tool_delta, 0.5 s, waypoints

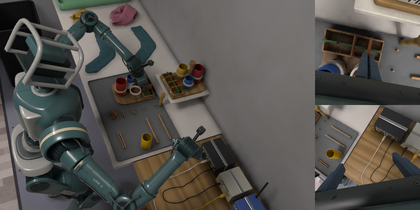R 249 1089 650, 19 86 47, 92 1 -40, 110. L 73 1286 1163, 32 94 13, 36 1 -93, 3. Base. Camera 1369, 9 78 62, 99 -11 0

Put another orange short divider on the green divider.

R500500500 L495500514499500500501 B500500500
